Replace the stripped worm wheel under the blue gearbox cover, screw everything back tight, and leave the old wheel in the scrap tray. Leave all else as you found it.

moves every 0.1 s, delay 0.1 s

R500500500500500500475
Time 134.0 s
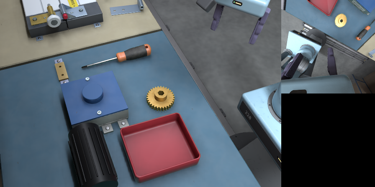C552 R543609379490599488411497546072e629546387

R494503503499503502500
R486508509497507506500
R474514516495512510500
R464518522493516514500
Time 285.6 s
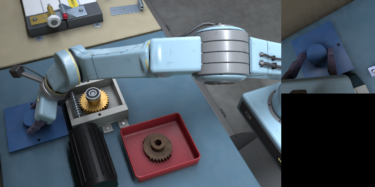C552 R432669367436577494491500600063e538599351

R500500498
hold
hold
hold
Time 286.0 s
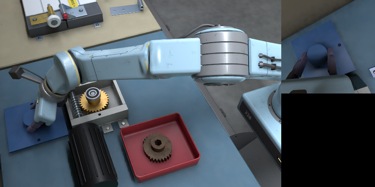C552 R432669366436577494491500600053e538600351

hold
hold
R501497500500500500490
R501493500
R501482500
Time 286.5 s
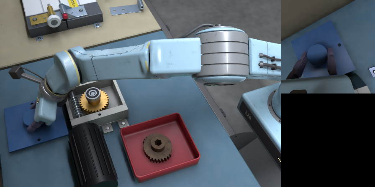C552 R432668366436577494491500600053e538600350

R501469501
R508461503
R519463506
R532472512
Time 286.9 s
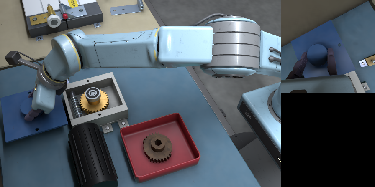C552 R434655367436577494491500600052e542594350

R544486516
R553495518
R556500519
R550503517
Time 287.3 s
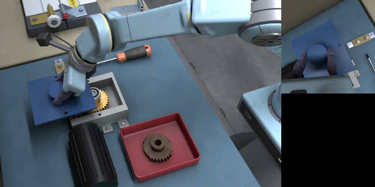C552 R454649375436576494491500600052e555577354

R540504514
R526505509
R514505505
hold
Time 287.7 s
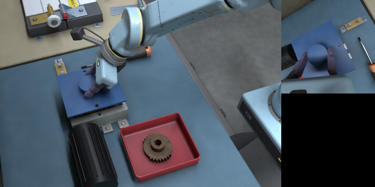C552 R469651380436577494491500600052e566566361

R501501500
hold
hold
R500500500
R500502500
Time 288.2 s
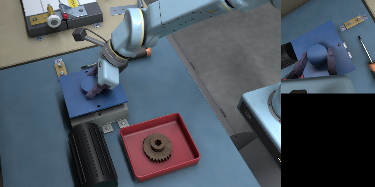C552 R470651380436577494491500600052e566565362

R500504500
R500506500
R500508500
R500510500
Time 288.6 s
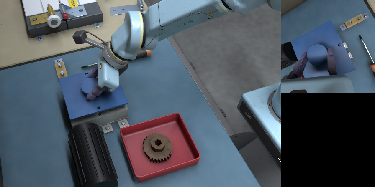C552 R470654380436577494491500600052e565566362

R500510500
R501511500500501500500
R500515500
R500516500
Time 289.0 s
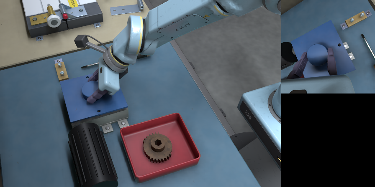C552 R470657380435576494492501600052e563567363

R500515500502499498500
hold
hold
R501506500501500498500
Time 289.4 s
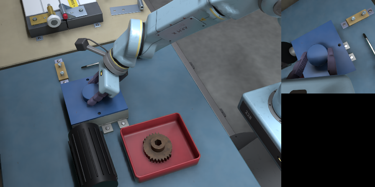C552 R469659380435576494491501600052e562568362

R501502500501500499510
hold
R500501500
R500500500
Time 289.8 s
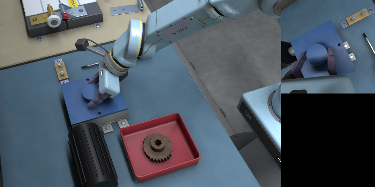C552 R470660380436577494491500600063e562568362

hold
R500499501
R500497502
R500492502
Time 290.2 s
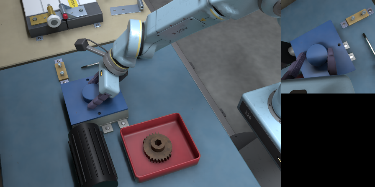C552 R470659380436577494491500600063e562568362

R499487502500499501500
R495482506500496502500
R489480512500492502460
R481483521499485504460
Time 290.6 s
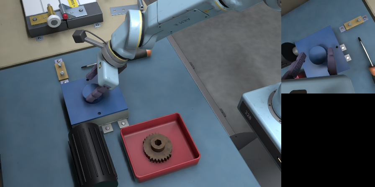C552 R468653383435575492487500599063e564566364

R474488528498479506460
R468494536498476508463
R467500537497474508500
R471510533497476507500
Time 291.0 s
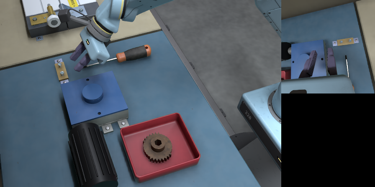C552 R456648395435569469457500590023e555570379

R477519527497481505500
R485527516498488503500
R492530509498494502500
R497525503499497501500
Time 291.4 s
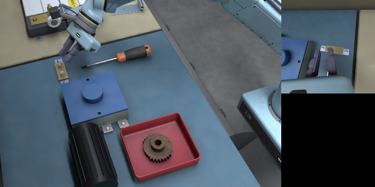C552 R447658405440563451436500577019e541584395

R499517501
R500508500
hold
R501501499
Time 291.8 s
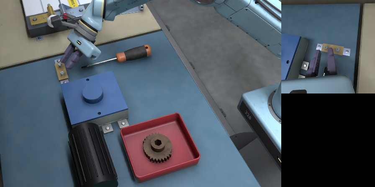C552 R446664405441563449435500576019e538588398

hold
R499500499
R497502498
R495505496
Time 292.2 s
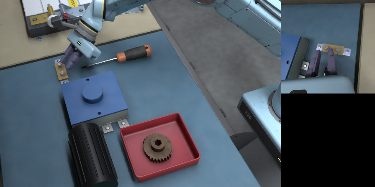C552 R446664405441563449435500576019e538588398

R493509494
R492511494
R494510495
R497507497
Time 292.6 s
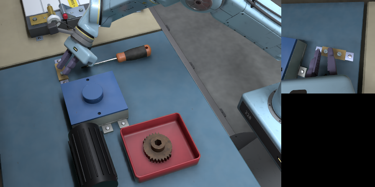C552 R443668402441563449435500576019e536592397

R499503498
R500501499500500500487
R501500499
hold
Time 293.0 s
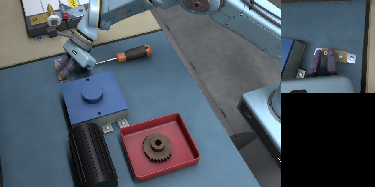C552 R443669401441563449435500576013e535593397

hold
hold
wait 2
R500498500
R500495500
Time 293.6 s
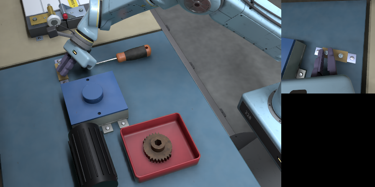C552 R443669401441563449435500576010e535593397

R500485500
R501475500
R503464498500501500500e512482490
R505459493500503500500
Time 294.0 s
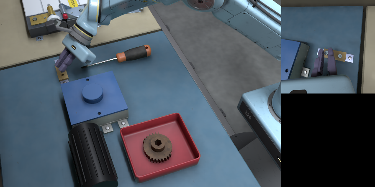C552 R443663401441563449435500576010e537590396

R512463483500506500500
R520473473500510500500
R528486462500514500500
R533496455500516500500
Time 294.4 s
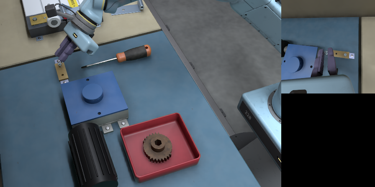C552 R449648395436562455442500582010e547577387

R535500453500517500500
R535501454500517500500
R533504458500515500500
R529507462500513500500
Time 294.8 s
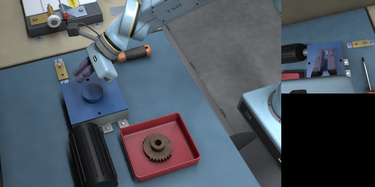C552 R464647375427562472464500593010e564564372

R522513470500511500500
R515517479500508500500
R507518489499505500500
R503513496
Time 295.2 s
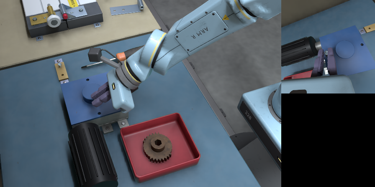C552 R475652362424563485480500598010e572563358

R500508500500500500500
hold
hold
hold
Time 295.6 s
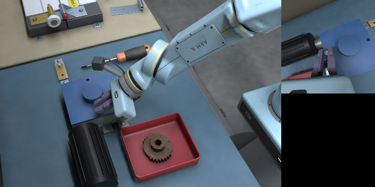C552 R476656361423563486481500598010e570565354

hold
R500501500
R500502500
R500504499
R500505499
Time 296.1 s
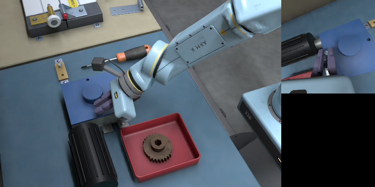C552 R476656361423563485481500598010e570566354

R500505500
R500505500
R500505500
R500505500
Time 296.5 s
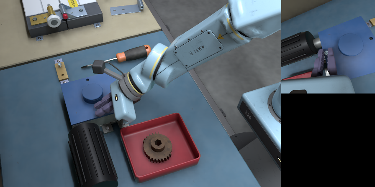C552 R476659361423563485481500598010e569567352

hold
R500500500
hold
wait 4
R500500500500500500510
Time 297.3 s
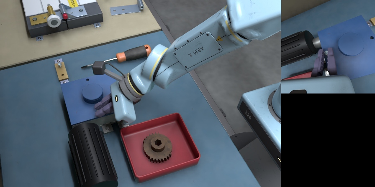C552 R476659361423562486481500598010e568567352

R500500499500500500509
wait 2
R500500500
R500499500
R500496501
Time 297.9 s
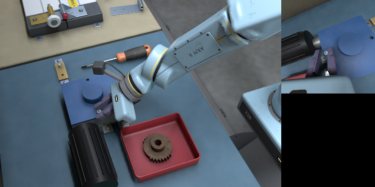C552 R476659361423562486482500598019e568567352

R499490502
R497486505
R493482513
R487482524500501500500
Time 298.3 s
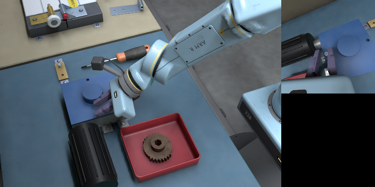C552 R475655362423562485481500598019e570565355

R480487537
R474494546500502500500
R472498552
R471499552500501500500
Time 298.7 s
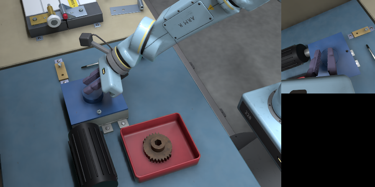C552 R466650377423562487483500599019e565564367

R470499554500501500500
R471501551500502500500
R475507546
R479514539500501501500
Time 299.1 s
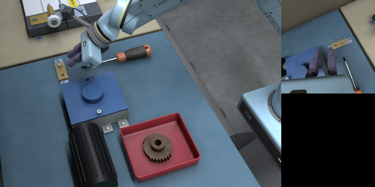C552 R453650399423563489485500599019e554570380

R485523527
R491528515
R496524506
R499517502
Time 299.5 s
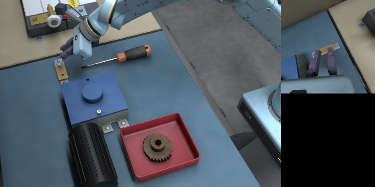C552 R446659412422562489486500599019e544580386

R500508499
hold
hold
hold
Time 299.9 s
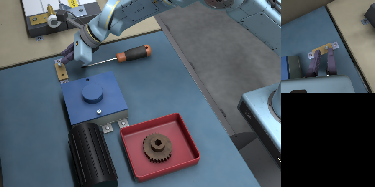C552 R445663412422562489486500599019e542582386

R497503500
R493505500
R491509499
R491511499
R492510500
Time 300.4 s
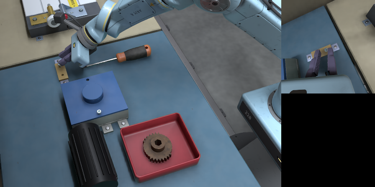C552 R443666412422562489486500599019e540585386

R495507500
R498503499
R500501498
hold
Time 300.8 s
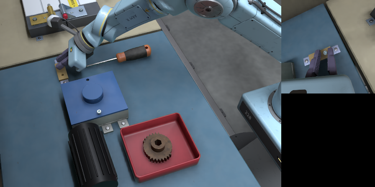C552 R441669412422562489486500599019e538588386

hold
hold
R500500500500500500487
hold
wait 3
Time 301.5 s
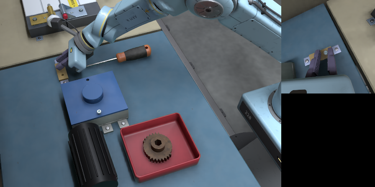C552 R441669411422562489486500599017e538588386

hold
hold
hold
R500499500
R500497500
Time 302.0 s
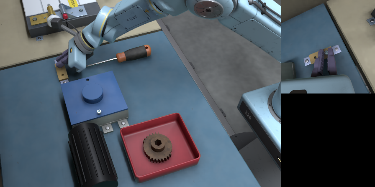C552 R441669411422562489486500599010e538588386

R500492500
R500485500
R503477497
R508473493500501499500
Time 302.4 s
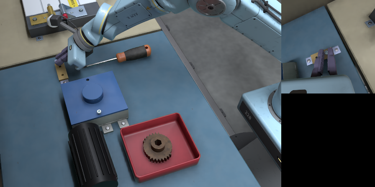C552 R441665411422562489486500599010e539586386

R516474485500503499500
R525481477500505500500
R532489469500506500500
R536497465500506500500
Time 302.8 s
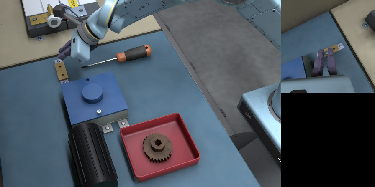C552 R448655405422562492490500600010e548576381

R535501467500506500500
R529503474500505500500
R519504482500503500500
R510504490
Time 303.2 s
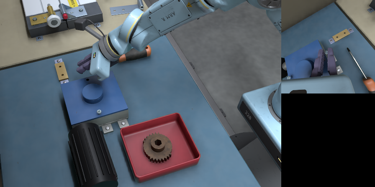C552 R463654392422562499499500600010e559569368

R504503496500501500500
hold
hold
hold
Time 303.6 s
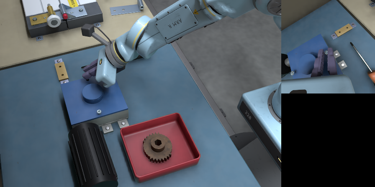C552 R465655389421562500501500600010e561568364

hold
R500501500
R500503500
R500505500
R500506500
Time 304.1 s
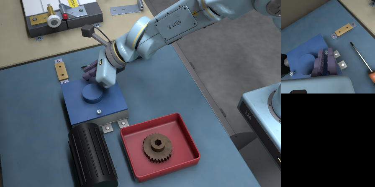C552 R465656389421562500501500600010e560569364

R500506499
R499505499
R500505500
R500504500
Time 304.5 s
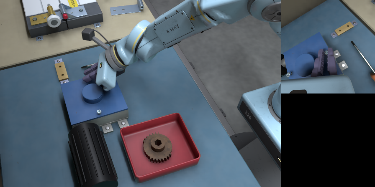C552 R465659389422562500501500600010e559570362

R500500500
hold
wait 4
R500500500500500500510
R500500500500500500509
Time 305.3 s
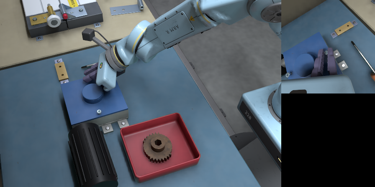C552 R465659389421562500500500600010e558571362

hold
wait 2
R500499500
R500497501
R501491502
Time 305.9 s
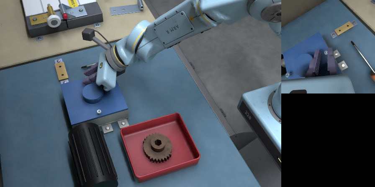C552 R465659389421562500501500600019e558571362

R503485504500499500500
R510481512500497500500
R519482522500495500528
R529487532500492500500
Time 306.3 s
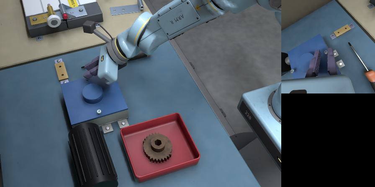C552 R467653392421562499498500600019e562566367

R536494539500490499500
R539498544500489500500
R541501545500489500500
R540504544500489500500
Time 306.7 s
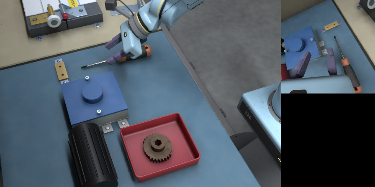C552 R481649408422562488485500599047e569559382

R537507541500489500500
R529514532500492499500
R520521522500495499500
R510522512500497500500
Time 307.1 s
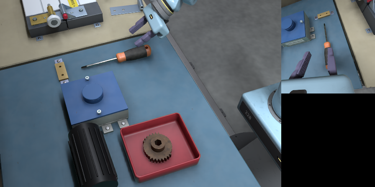C552 R497652425425562477470500595047e570559395

R504517505
R501509501
R500503500
hold
